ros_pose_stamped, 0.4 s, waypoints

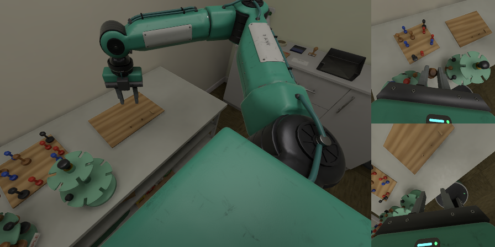R 544 -207 307, 7 8 -99, -55 -83 -11, 39. L 558 246 290, 48 -31 -82, -55 -84 0, 22. Base. Camera 108 -54 681, 44 -45 -78, -71 -70 0
right_pose: {position: {x: 0.5443, y: -0.2073, z: 0.3066}, orientation: {x: -0.955, y: 0.291, z: -0.022, w: 0.050}}
right_gripper: {position: 0.0388}
left_pose: {position: {x: 0.5582, y: 0.2459, z: 0.2896}, orientation: {x: 0.914, y: -0.271, z: 0.290, w: 0.086}}
left_gripper: {position: 0.0223}
base: {forward: 0.0000, left: 0.0000, turn_left: 0.000}

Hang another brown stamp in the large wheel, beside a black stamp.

right_pose: {position: {x: 0.5450, y: -0.2075, z: 0.3061}, orientation: {x: -0.955, y: 0.291, z: -0.022, w: 0.050}}
left_pose: {position: {x: 0.4574, y: 0.1809, z: 0.2026}, orientation: {x: 0.895, y: -0.327, z: 0.285, w: 0.104}}
left_gripper: {position: 0.0182}
base: {forward: 0.0000, left: -0.0001, turn_left: 0.000}
